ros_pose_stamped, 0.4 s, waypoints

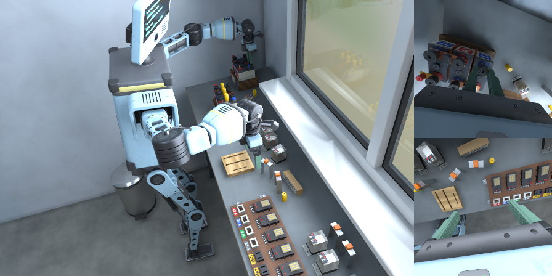R 333 -436 250, 0 1 -100, 0 -100 -1, 110. L 603 402 169, 0 0 -100, 7 -100 0, 22. Base. Camera 96 -1275 1113, 7 76 -65, 96 -22 -15
right_pose: {position: {x: 0.3325, y: -0.4360, z: 0.2502}, orientation: {x: -1.000, y: 0.000, z: -0.001, w: 0.005}}
right_gripper: {position: 0.1100}
left_pose: {position: {x: 0.6035, y: 0.4018, z: 0.1687}, orientation: {x: -0.999, y: -0.034, z: 0.001, w: 0.002}}
left_gripper: {position: 0.0222}
base: {forward: 0.0000, left: 0.0000, turn_left: 0.000}

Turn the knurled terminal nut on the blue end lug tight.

right_pose: {position: {x: 0.3324, y: -0.4358, z: 0.2508}, orientation: {x: -1.000, y: 0.000, z: -0.007, w: 0.006}}
left_pose: {position: {x: 0.6041, y: 0.4014, z: 0.1688}, orientation: {x: -0.999, y: -0.035, z: 0.001, w: 0.002}}
left_gripper: {position: 0.0372}
base: {forward: 0.0000, left: 0.0002, turn_left: 0.000}
